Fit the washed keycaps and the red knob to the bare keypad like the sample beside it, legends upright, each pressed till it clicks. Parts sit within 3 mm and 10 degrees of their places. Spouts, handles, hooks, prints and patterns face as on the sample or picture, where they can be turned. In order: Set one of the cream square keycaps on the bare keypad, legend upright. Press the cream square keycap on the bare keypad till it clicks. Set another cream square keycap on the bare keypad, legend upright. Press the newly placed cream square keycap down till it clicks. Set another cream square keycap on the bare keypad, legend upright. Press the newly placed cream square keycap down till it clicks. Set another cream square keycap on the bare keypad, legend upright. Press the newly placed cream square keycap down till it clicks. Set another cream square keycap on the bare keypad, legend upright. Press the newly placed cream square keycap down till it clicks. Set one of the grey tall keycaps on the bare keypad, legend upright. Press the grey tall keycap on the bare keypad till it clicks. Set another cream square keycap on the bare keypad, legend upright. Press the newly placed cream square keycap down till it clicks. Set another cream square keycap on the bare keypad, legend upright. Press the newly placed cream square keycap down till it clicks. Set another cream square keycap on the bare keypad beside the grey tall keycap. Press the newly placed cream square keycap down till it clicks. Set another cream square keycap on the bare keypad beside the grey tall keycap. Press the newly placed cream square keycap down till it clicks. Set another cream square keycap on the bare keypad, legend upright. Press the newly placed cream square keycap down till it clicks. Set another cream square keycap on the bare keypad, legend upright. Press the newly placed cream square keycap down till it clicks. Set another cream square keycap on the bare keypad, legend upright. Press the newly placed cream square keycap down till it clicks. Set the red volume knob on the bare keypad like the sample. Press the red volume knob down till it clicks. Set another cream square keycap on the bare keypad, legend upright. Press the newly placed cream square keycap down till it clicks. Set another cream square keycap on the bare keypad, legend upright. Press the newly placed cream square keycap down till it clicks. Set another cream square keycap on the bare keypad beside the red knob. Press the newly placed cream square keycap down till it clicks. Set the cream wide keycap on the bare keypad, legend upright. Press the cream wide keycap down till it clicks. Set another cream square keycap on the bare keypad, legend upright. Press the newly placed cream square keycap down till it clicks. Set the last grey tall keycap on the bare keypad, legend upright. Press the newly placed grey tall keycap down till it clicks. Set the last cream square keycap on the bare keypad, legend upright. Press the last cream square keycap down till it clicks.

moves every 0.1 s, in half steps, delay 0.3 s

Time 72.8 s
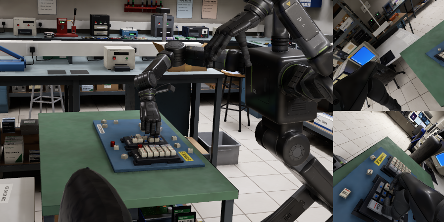C515 R495638678498600507525507404011t517529606i517567607m507543573r490540566l479539559e516569768 L545547556500600500596500527096t515512623i521394624m504394625r487393622l472396602e618556554

R424500598497536500500
R422504597497536500500l500500501e524510548
R421506595497538500500e519504536
R424506595497538500500e519506533
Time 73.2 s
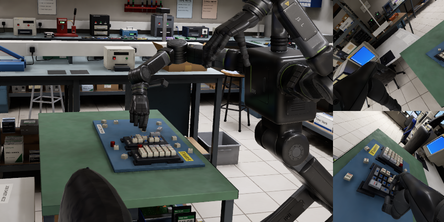C515 R479636697500600506501506400011t518529606i518566608m507543574r490540566l479539559e520569779 L544546556500600500596500527096t515512623i521394624m504394625r487393622l472396602e619556554

R422506597496538502500e516512527
R424510598496536502500e510516519
R422506597497536503500e508510512
R424508595497536503500e502514504
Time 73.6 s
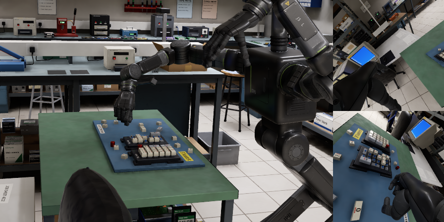C515 R465638713501600504478504403011t517528607i518566608m507543575r490540566l479539560e524571786 L544547556500600500596500527096t515512623i521394624m504394625r487393622l472396602e618556554

R428510591497536503500e499514499
R436512582499532501500
R450510563499526501500
R467508543500518503500
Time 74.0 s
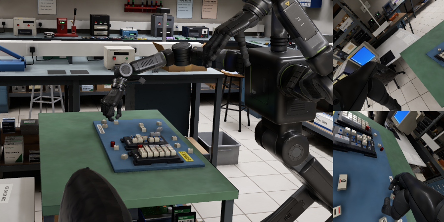C515 R449640733501600501453501412011t517528607i518566608m507543575r490540566l479539560e525573787 L544546556500600500596500527096t515512623i521394624m504394625r487393622l472396602e618556554

R482514524
R495522509
R501522501500500500500
hold
